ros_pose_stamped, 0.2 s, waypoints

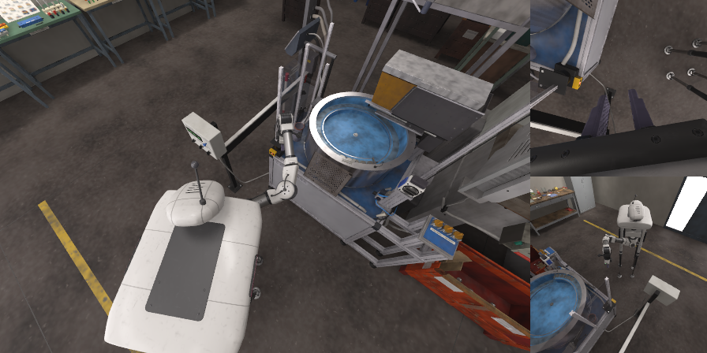R 699 -260 282, -1 -1 -100, -100 -4 1, 30. Base. Camera -25 -268 1235, 46 8 -88, 15 -99 -1
pose: {position: {x: 0.6991, y: -0.2595, z: 0.2822}, orientation: {x: 0.722, y: -0.691, z: 0.000, w: 0.005}}
gripper: {position: 0.0301}
base: {forward: 0.0000, left: 0.0000, turn_left: 0.000}

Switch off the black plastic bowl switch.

pose: {position: {x: 0.6992, y: -0.2592, z: 0.2823}, orientation: {x: 0.722, y: -0.692, z: 0.001, w: 0.004}}
base: {forward: -0.0088, left: 0.0349, turn_left: 0.032}
